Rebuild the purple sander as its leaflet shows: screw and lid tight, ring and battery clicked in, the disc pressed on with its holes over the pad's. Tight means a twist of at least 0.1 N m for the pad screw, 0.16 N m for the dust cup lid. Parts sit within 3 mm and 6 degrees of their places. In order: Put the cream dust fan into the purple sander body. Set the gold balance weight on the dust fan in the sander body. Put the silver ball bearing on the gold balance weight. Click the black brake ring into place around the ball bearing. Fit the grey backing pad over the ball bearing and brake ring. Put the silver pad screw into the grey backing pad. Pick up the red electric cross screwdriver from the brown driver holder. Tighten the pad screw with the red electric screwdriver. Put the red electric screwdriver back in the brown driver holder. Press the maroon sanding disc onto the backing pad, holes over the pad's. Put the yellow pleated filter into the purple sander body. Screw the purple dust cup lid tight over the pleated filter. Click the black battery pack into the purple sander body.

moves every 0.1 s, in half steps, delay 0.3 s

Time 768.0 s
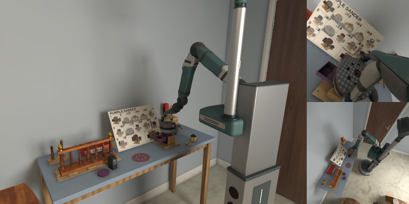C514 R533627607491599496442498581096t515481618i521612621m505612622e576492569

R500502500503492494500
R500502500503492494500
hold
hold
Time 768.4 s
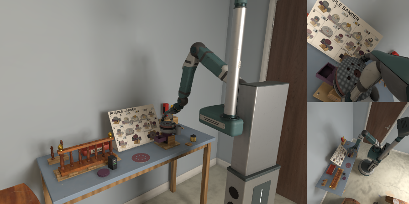C514 R533627608489599495444498583096t515481618i521612621m505612622e576492569

R499504499
hold
hold
R500504500
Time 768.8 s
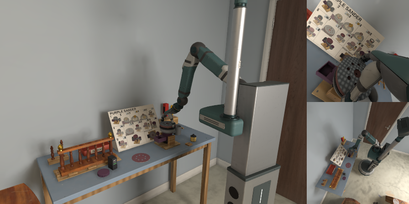C514 R533627608492600496441498580096t515481618i521612621m505612622e576491569

R500504500500500500500
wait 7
R501504501t499504502i499490504m500495502
hold
hold
R500504500i499492503
hold
R499506499
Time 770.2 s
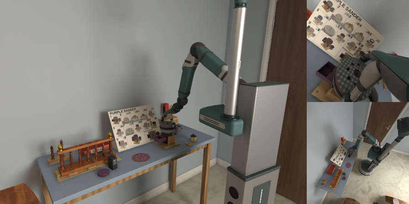C514 R533627608491600497441497580096t516479618i521612621m504611623e576492569

hold
R500504497
R503504497
hold
R504504499
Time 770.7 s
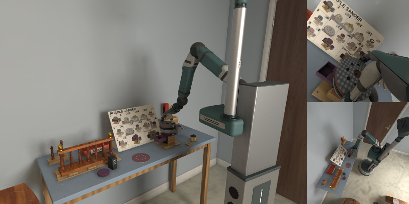C514 R533627608491600497441498580096t516479618i521612621m504611623e575492569

hold
R504506502
R503506503
R500504503
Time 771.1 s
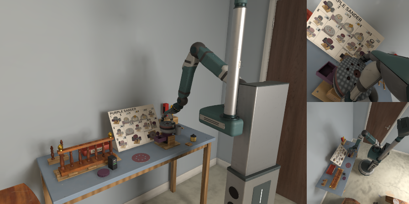C514 R533627607491600497441497580096t516479619i522612621m504611623e576492569

R499504501
R497504500
hold
R499504499
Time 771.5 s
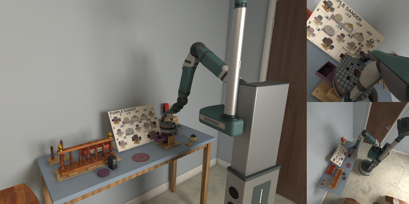C514 R533627608492600497441498580096t517479619i522612621m504611623e576492569

R501504499t497506501i499492502
hold
hold
hold
